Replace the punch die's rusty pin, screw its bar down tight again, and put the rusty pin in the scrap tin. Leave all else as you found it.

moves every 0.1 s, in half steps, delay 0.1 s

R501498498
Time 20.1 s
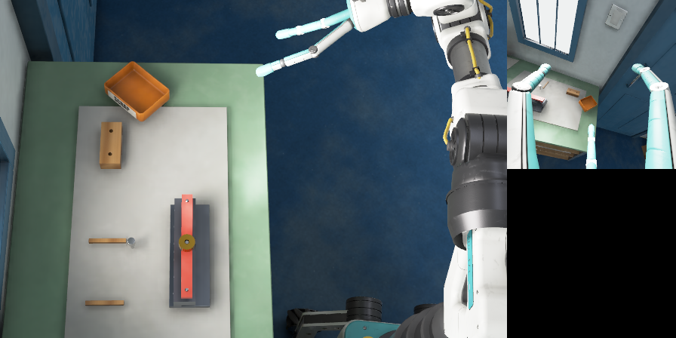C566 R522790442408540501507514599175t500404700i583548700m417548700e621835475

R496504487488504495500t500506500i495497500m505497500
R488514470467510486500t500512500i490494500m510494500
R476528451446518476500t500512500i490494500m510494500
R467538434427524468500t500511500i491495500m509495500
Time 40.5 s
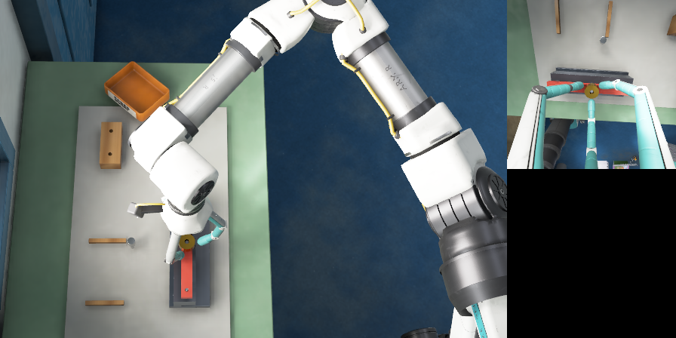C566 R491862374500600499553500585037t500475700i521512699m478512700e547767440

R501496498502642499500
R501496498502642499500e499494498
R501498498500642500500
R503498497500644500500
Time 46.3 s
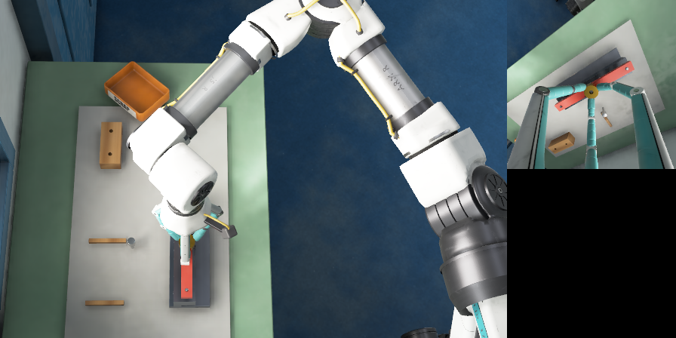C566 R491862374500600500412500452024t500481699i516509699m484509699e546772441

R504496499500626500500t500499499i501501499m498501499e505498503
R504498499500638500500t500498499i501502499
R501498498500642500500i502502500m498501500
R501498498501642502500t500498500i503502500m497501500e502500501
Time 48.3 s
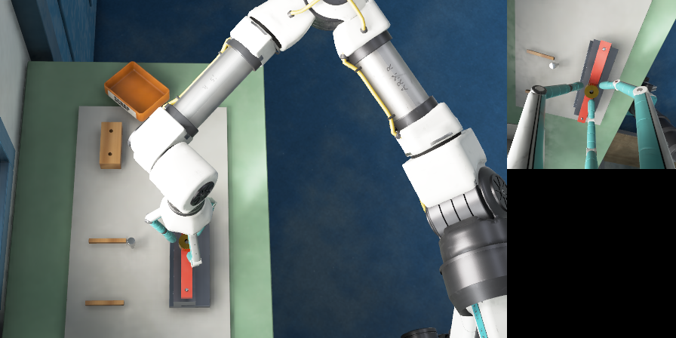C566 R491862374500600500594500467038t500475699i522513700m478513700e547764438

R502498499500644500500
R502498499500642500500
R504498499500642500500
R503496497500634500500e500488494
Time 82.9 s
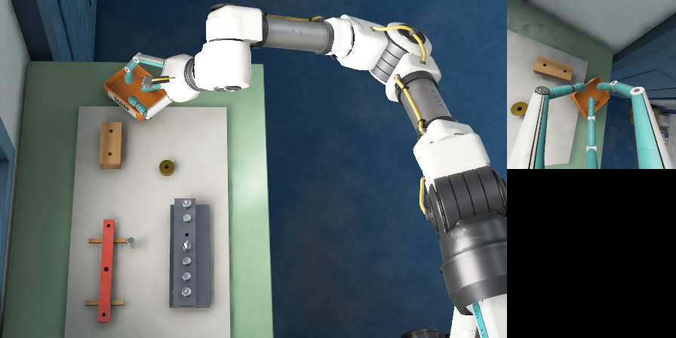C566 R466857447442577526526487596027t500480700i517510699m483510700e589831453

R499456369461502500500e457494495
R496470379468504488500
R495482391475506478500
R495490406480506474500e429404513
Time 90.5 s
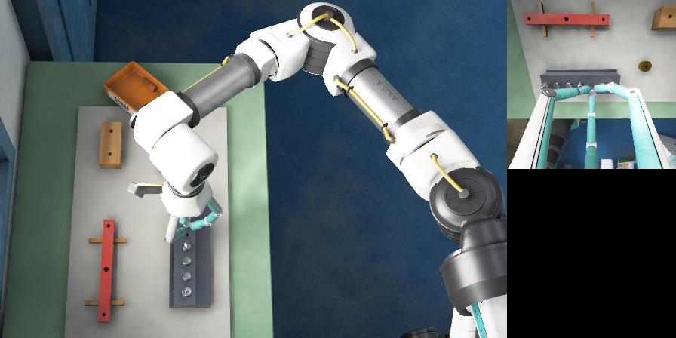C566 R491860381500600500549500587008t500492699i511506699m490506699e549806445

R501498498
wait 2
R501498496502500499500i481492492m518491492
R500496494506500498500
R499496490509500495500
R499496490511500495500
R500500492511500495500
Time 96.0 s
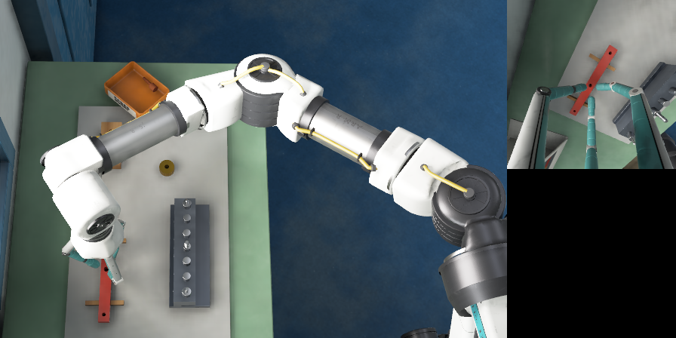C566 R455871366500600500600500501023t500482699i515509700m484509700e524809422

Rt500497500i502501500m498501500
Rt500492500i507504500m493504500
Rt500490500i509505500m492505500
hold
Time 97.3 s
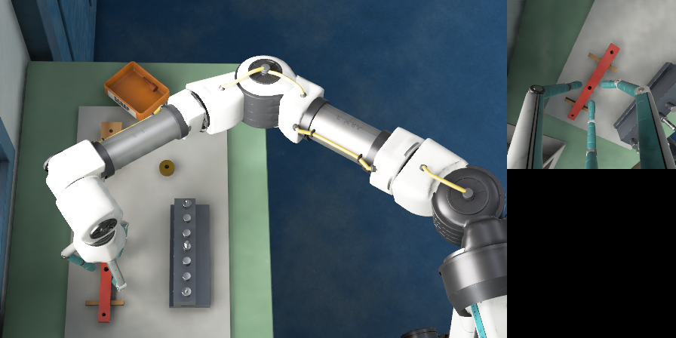C566 R456876366500600500600500501044t500472699i525514700m476514700e524811422

R504516499
R502508499
hold
hold
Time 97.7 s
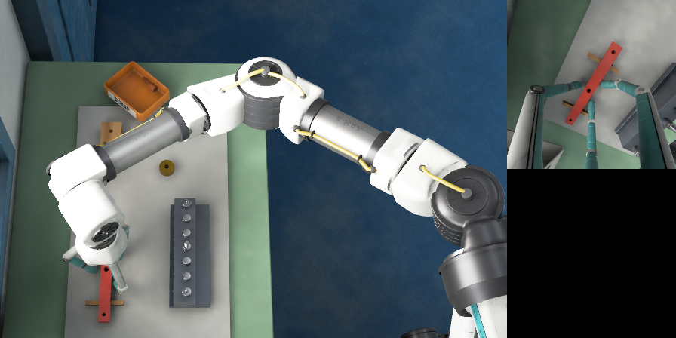C566 R456880366500600500600500501044t500472699i525514700m476514700e525813422

hold
Rt500503500i497499500m503498500
Rt500508500i492496500m508495500
Rt500501499i498499499m502498499
Rt500506499i493495498m508495498
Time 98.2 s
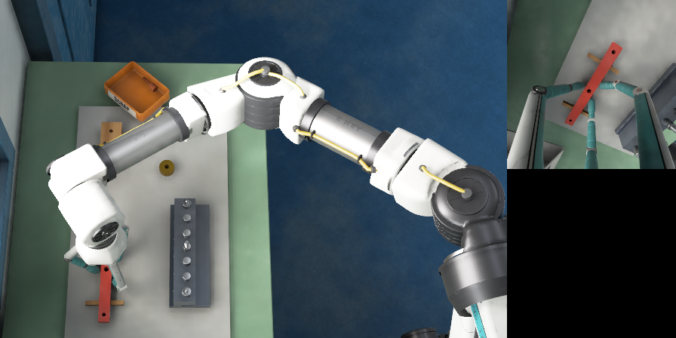C566 R456880366500600500600500501033t500477699i520512700m481511700e525813422

Rt500502500i498499500m503498500
Ri497498501
Rt500498501i498499501m498501501
Rt500502500i498499500m503498499
Rt500508498i492495497m509494497
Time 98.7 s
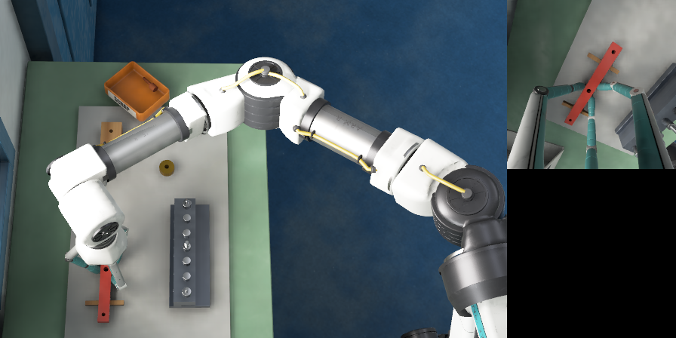C566 R456880366500600500600500501028t500478700i516510700m483510700e525813422

Rt500510497i490494496m512493496
Ri492494497m509494497
Rt500510497i496494498m505494498
R503494497t500509498i498494499m502493499
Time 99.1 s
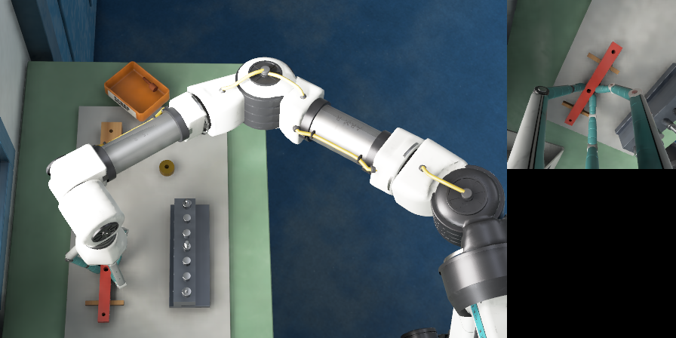C566 R456880366500600500600500501018t500480699i510509698m491508698e525813422

R503482497
R504466499
R506450500i499493499m502492498
R515438500
R535424505
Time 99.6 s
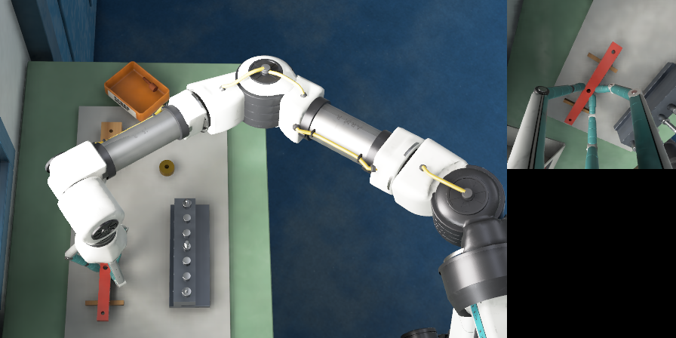C566 R456877366500600500600500501018t500480699i510508698m491508698e525811422

R559416511t500510497i500494499m501492498
R583420516i495496498m506495498
R601432520
R612452521
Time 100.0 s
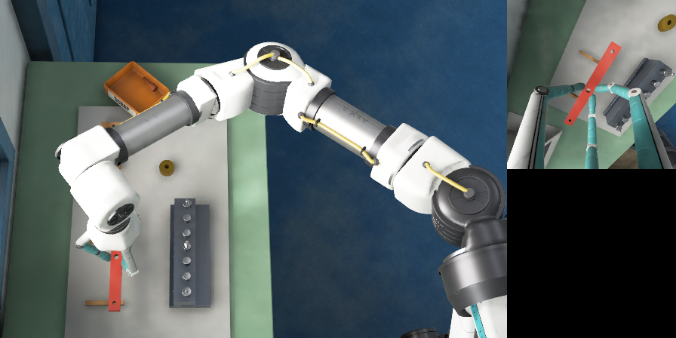C566 R464863368499600500600501501018t500479699i511508698m491507698e528807428

R616470522499498498500
R609488520t500509498m504493498
R596500517
R574510513
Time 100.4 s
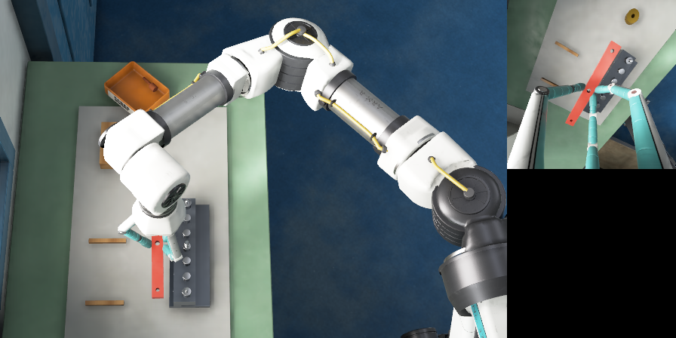C566 R480857371499600500600501501017t500480699i509508698m492509698e538805438

R552512508
R530508502
R515502500i497494498m503492497
R506498498
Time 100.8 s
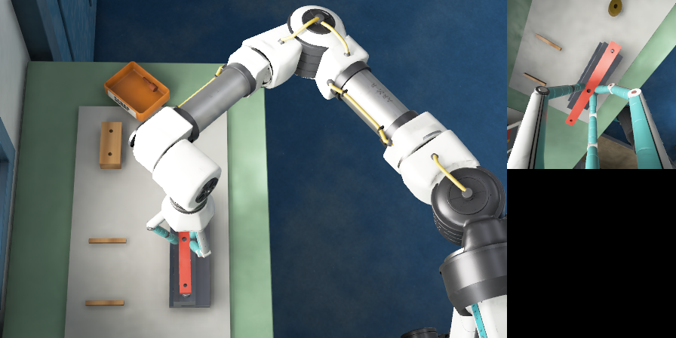C566 R492859374499600500600501502017t500480699i509508698m492508698e545804443

hold
hold
hold
hold
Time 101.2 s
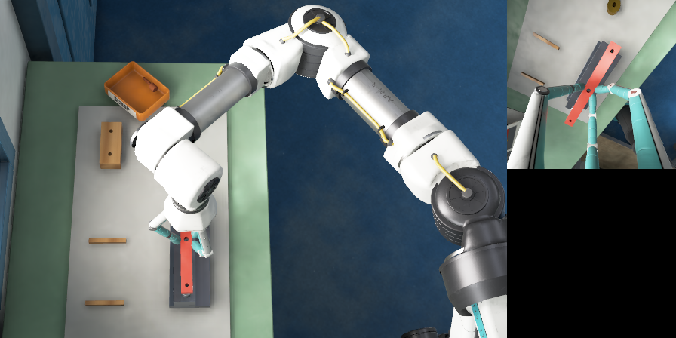C566 R493860374500600500600500502016t500479700i509508698m492508697e545804443

R503496497503502503500
R505500496505504503500
R505504496
R503508497
R501510498i498494498m502492498
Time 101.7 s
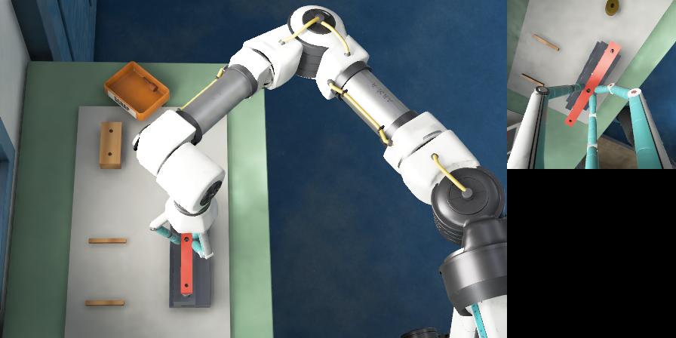C566 R493860374499600502600501500016t500479700i509508698m492508697e545805443

R501510498
R501512498
R501512498i497496499m504495498
R504512499
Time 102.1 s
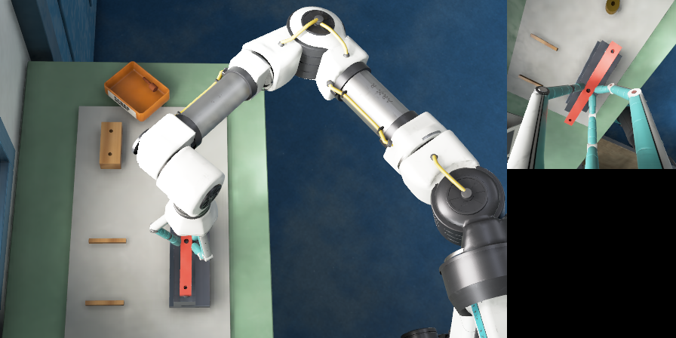C566 R493862373499600502600501500016t500479700i509507697m492507698e545805443

R504510499
R504510499
R501510498
R501512498
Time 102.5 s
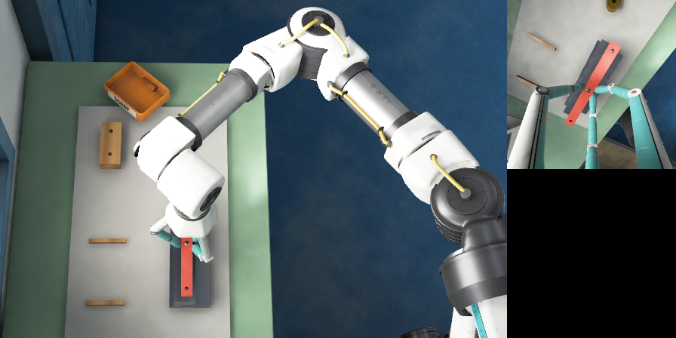C566 R493864374499600502600501500017t500480700i509508698m492508698e545806443

R501510498
hold
hold
hold
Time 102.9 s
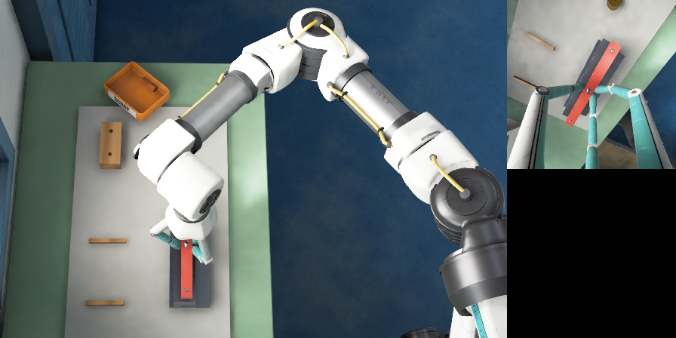C566 R493867373499600502600501500017t500480700i509508698m492508697e545806443

R502500499500498500500t500504499i498497499m502497499
Rt500499500i500499500m500499500
Ri501500500m499500500
R501496498t500499500i502501500m498501500
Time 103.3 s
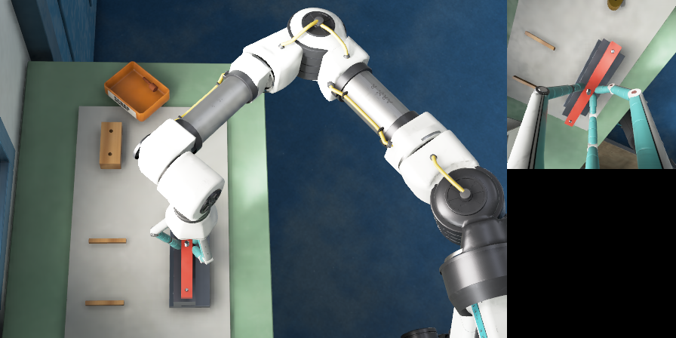C566 R493867374499600502600501501017t500479700i509509698m492509698e546806443

R501482498t500498500i503501500m497501500
R501466502t500497500i503501500m497501500
R495454526500492500500t500492500i510504501m488505501
R488452555500480500500t500495500i511504501m488504501
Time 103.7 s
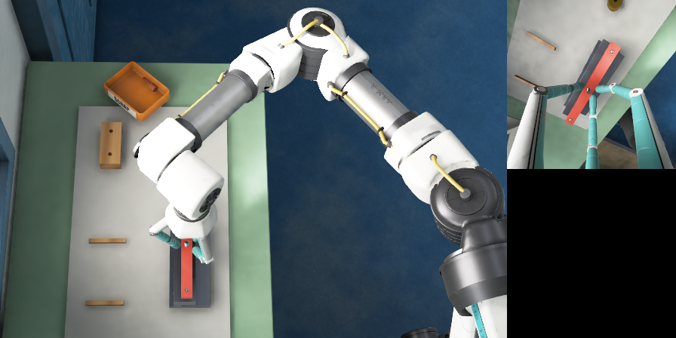C566 R493866374499600502600501501022t500477700i511510698m490510698e545806443

R478464591499466498500t500498500i510503501m490503501
R472482618499456498500m495501501
R466498634499452498500
R467510636499448498500i501501501
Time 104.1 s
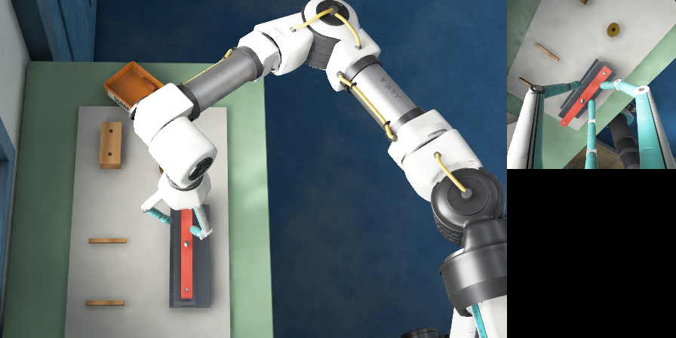C566 R490859384499600502599501514042t500471700i523513699m478514699e552803447

R468530631498448501500m499500500
R471550620498446501500
R477562598500454500500
R482558571500462500500
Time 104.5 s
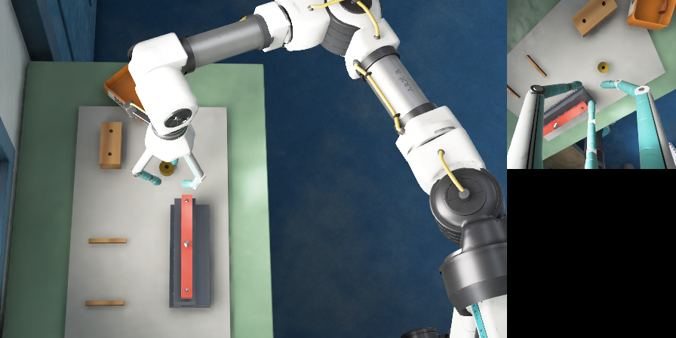C566 R484862406500600500591500542044t500472700i524514700m476514699e561801452

R491538542
hold
R501502504
hold
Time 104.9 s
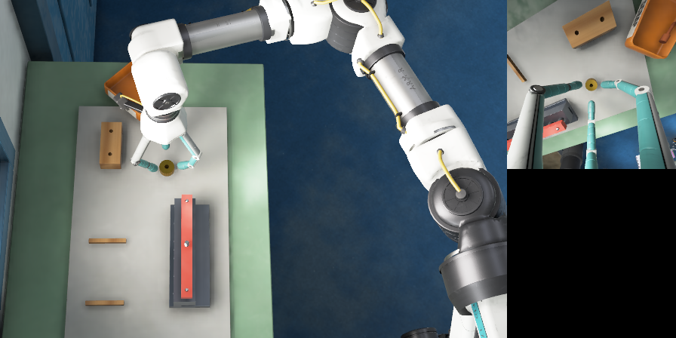C566 R481872418501600499581500559044t500472700i524515700m476514699e563801453

hold
R501508498
R501518496
R501532496
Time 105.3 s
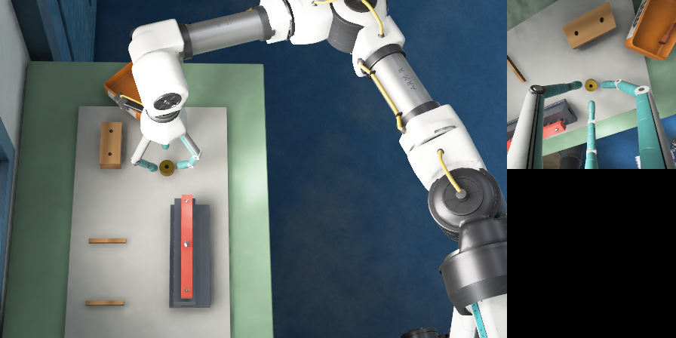C566 R481872419500600500580500560044t500472700i524515700m476514699e563801453

R501538496502502501500
R501536498
R503528497
R503516497
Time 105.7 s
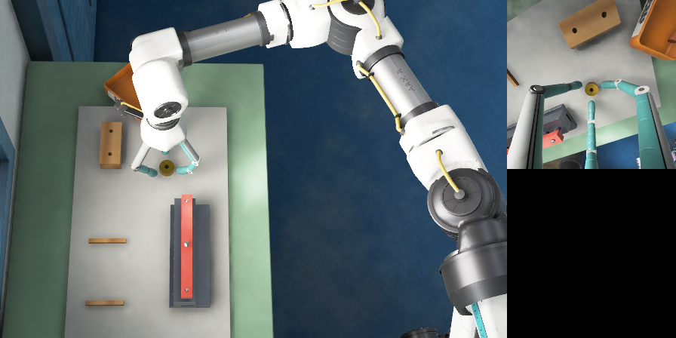C566 R481878418500600500581500559044t500472700i524515700m476514699e563802453

hold
hold
hold
Rt500503500i497498500m502499500
Rt500509500i493495500m507496500
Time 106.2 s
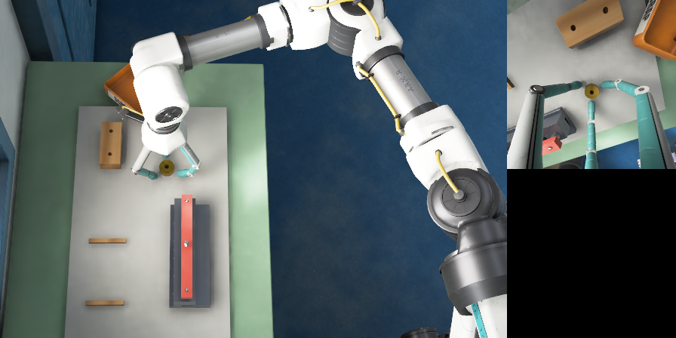C566 R481881418500600501581500559044t500472700i524515700m476514699e563803453

Rt500503500i499499500m502499500
Rt500506498i493496498m507496498
Rt500503500i497499500m502499500
Rt500504500i496498500m503498500
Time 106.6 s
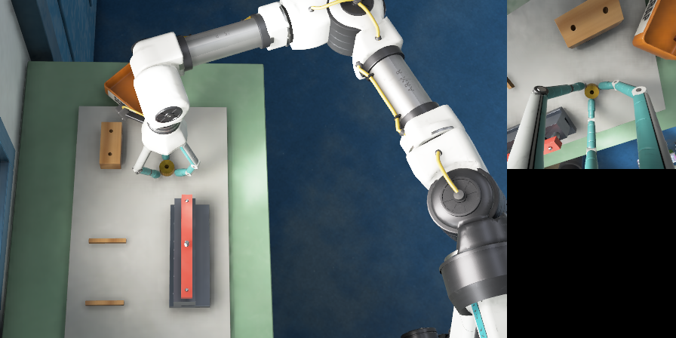C566 R481881418500600501581500559033t500478699i520511699m480512699e563803453

Rt500499500i500499500m499500500
Rt500505498i492495497m507496498
Rt500509497i487492495m513493496
Rt500508498i489494496m511494497
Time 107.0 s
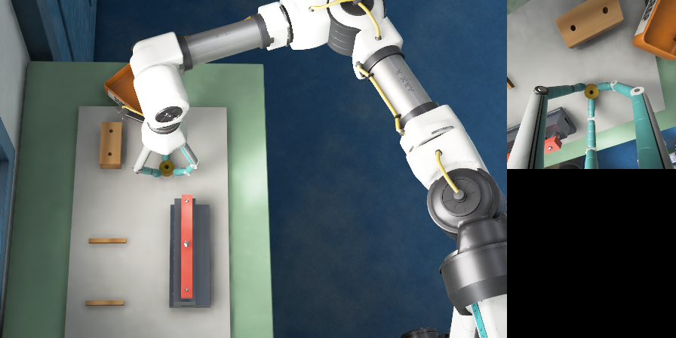C566 R481881418500600501581500559026t500481699i517509699m483510699e563803453

Rt500509497i487493496m512493496
hold
R501494498
R501476498i487493495
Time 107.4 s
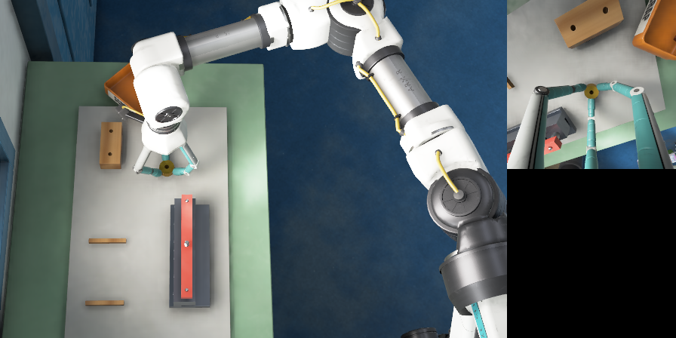C566 R481881418500600501581500559025t500482698i516509699m484509698e563803453

R501456498500498500500
R504434491500482500500t500510497i486492495m513492495e501482502
R507422481500464500500
R508424469500440500500m514492495
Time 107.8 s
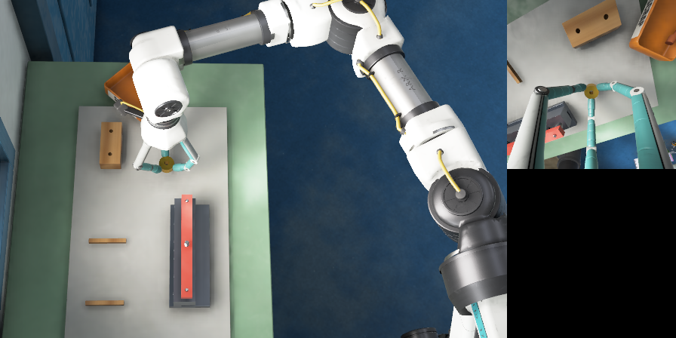C566 R481874418500600500578500563024t500482698i516509699m484509698e563802453

R512436459500422500500t500512497i483491494m516491494
R512450455500410500500t500513496i482490493m518489493
R512458453500406500500
R514462453499406498500i482489493
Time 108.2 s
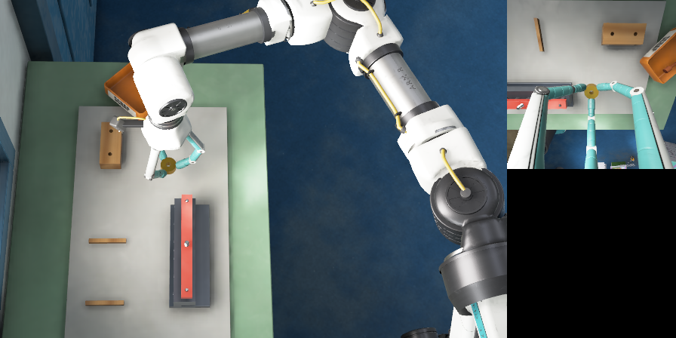C566 R482864412499600500549500587024t500482698i516509699m484509698e562799453

R513468451499406498500
R515474448499406498500
R514478446500406500500
R514480444500406500500
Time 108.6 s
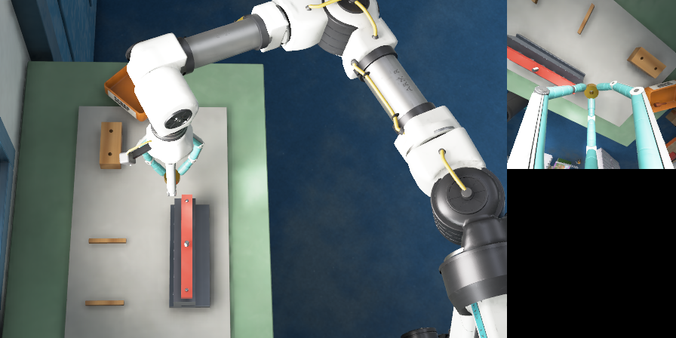C566 R484859403500600500488500599024t500482698i516509699m484509698e559800451

R514484444500406500500
R515488442499406498500
R515492442499408498500
R517492441499406498500
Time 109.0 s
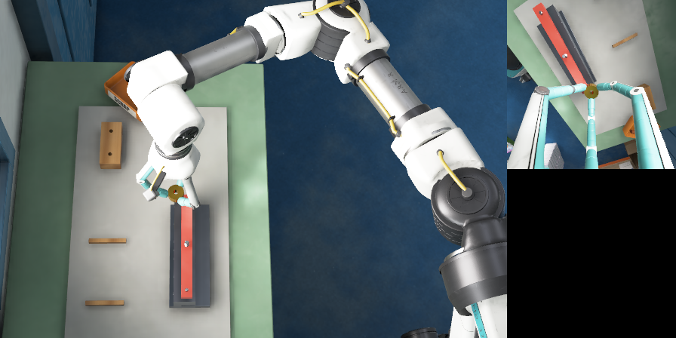C566 R486857395500600500444500583024t500482698i516509699m484509698e555801449

R517494441500406500500e480500489
R517496441498406501500
R515498442498406501500
R515502442498406501500
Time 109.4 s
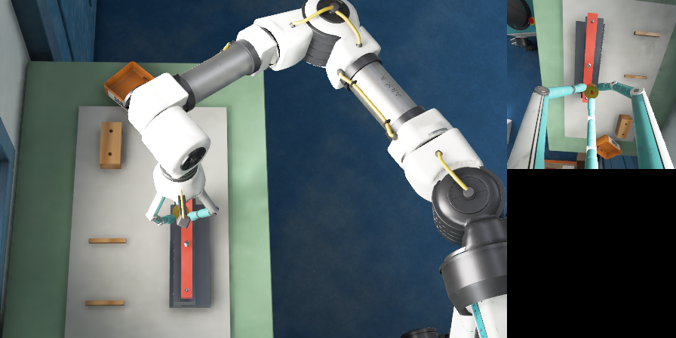C566 R489856384500600500406500534024t500482698i516509699m484509698e550801446

R516508444500408500500
R514510453500420500500
R512510461500436500500
R508506475500460500500
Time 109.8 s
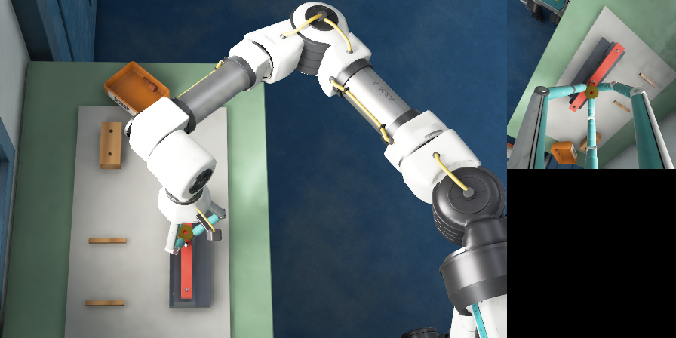C566 R491858376500600500401500489024t500482698i516509699m484509698e546803443

hold
R503498495
hold
hold
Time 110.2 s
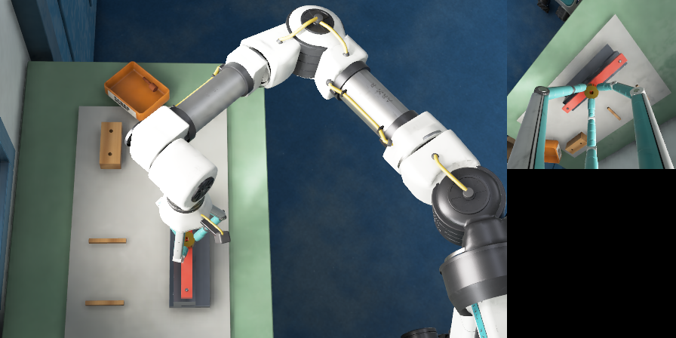C566 R491859374500600500404500471024t500482698i516509699m484509698e544804442

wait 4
R503500497
R503504497
R504508499
R502510499
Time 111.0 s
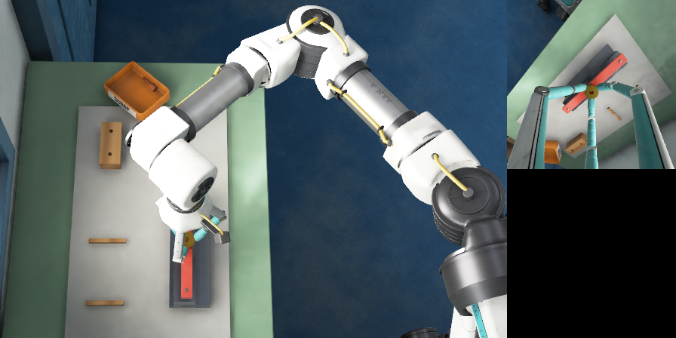C566 R491860373500600500404500471024t500482698i516509699m484509698e544804442

R502510499
R503510497
R503508497
hold
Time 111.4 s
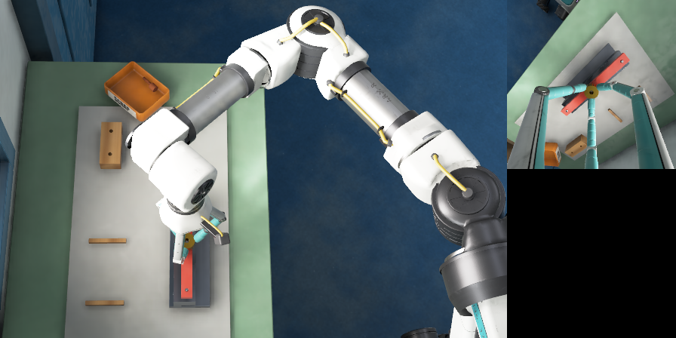C566 R491862374501600500404500472024t500482698i516509699m484509698e545804443

R502496499
hold
hold
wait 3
R503498497501544502500
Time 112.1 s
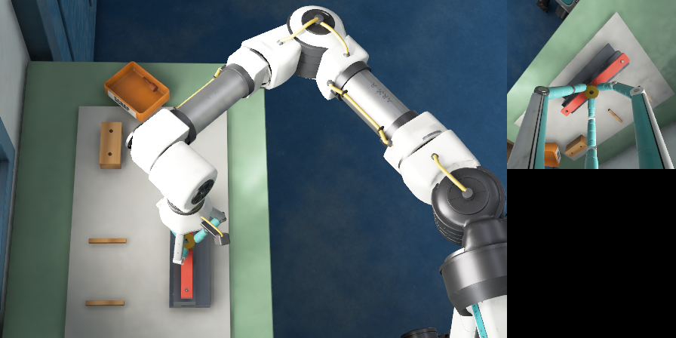C566 R491862374500600500404500471024t500482698i516509699m484509698e545805443

R503498497501588502500t500515495i479489492m521488491
R503498497500620500500i478489491m521487491
R501498498500630500500
R501498498500634500500i477489491m520486491
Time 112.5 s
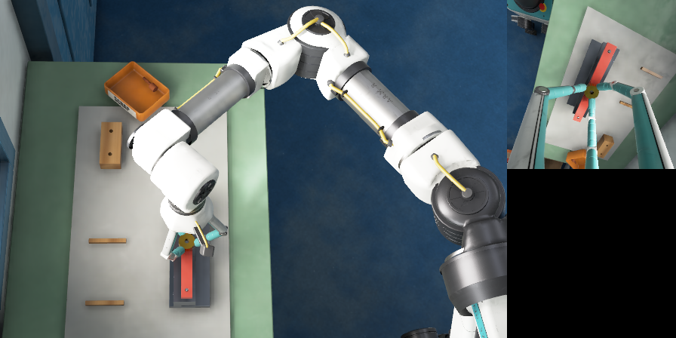C566 R491862374500600500402500519024t500482698i516508699m485510698e545805443

R501498498500634500500
R501498498500634500500
R501498498500634500500
R501498498500634500500e502498501
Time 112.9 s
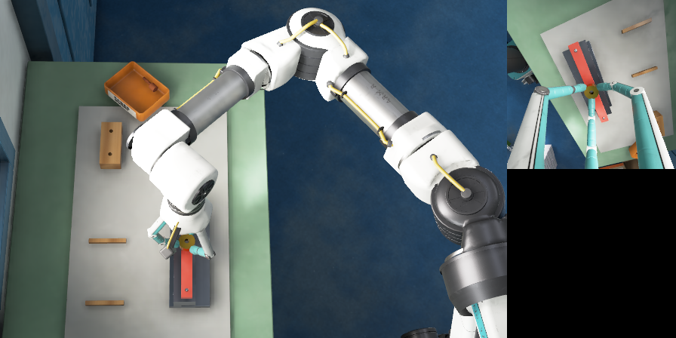C566 R491862374500600500436500577024t500482698i516509698m484509698e545806442

R502498499500636500500
R502498499500636500500
R504498499500636500500
R503498497500634500500
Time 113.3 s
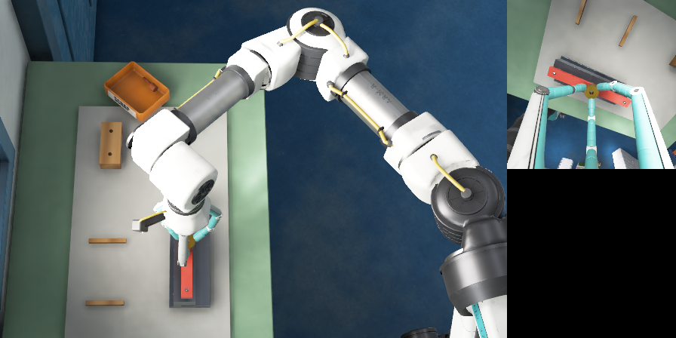C566 R491862374500600500519500598024t500482698i516509698m484509698e545806442

R503498497500634500500
R501498498500634500500
R501498498500634500500e502498501
R501498498500634500500
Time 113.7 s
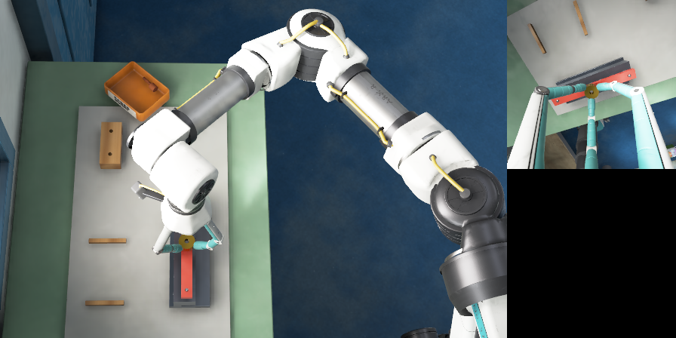C566 R491862374500600499577500564024t500482698i516509698m484509698e545807442

R503498497500634500500
R503498497500636500500
R503498497500636500500
R501498498500634500500
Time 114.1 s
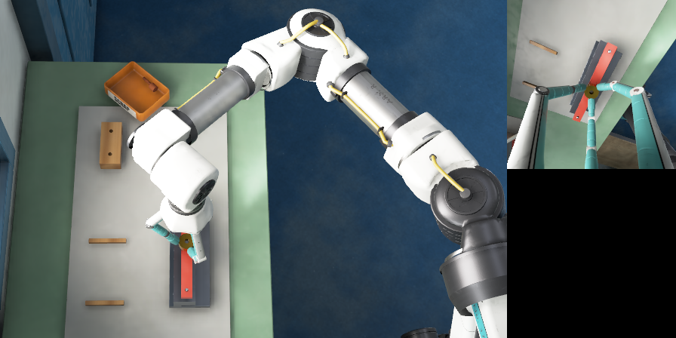C566 R491862374500600500600500491024t500482698i516509698m484509698e545806442

R501498498500634500500
R501498498500634500500e503498503
R501498498500636500500
R501498498500636500500
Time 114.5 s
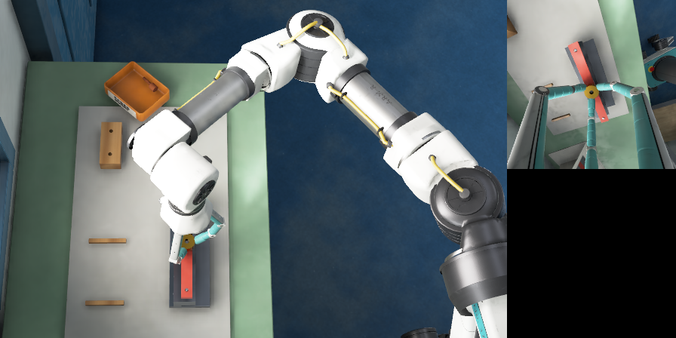C566 R491862374500600500564500423023t500482698i516509698m485509698e545807442

R501498498500634500500
R503498497500634500500
R501498498500628500500
R502498499500592500500i477490491m520486491
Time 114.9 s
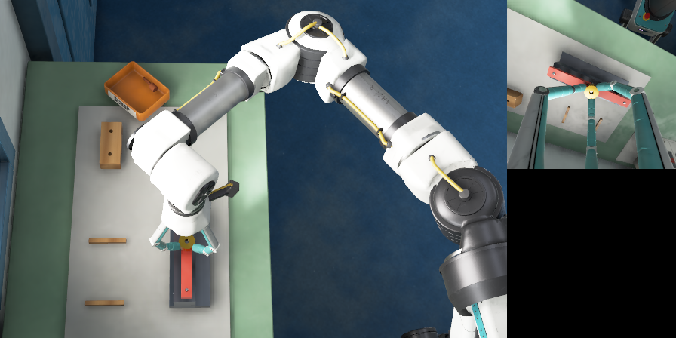C566 R491862374500600500481500402024t500482698i516508698m484509698e545807442

hold
hold
R503498497500504500500
hold
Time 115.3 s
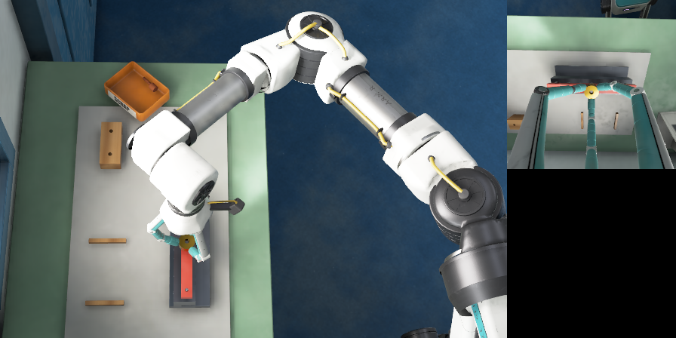C566 R491862374500600500453500412024t500482698i516509698m484509698e544808442

hold
hold
R501498498500496500500t500508498i489495497m511493496
R502498499500486500500t500501500i500500501m501500500
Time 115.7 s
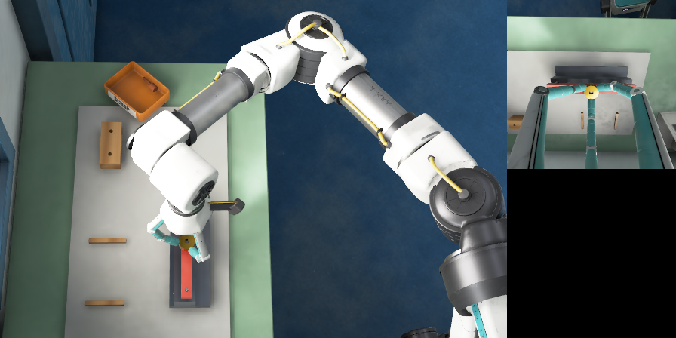C566 R491862374500600500452500412024t500482698i515509698m484509698e544808442

R502498499500450500500t500499500i501500500m499501500
R501498498500410500500t500499500i501501500m499501500
R501498498500380500500t500498500i502500500m499501500e505492505
R501498498500368500500t500498500i502500500m499501500
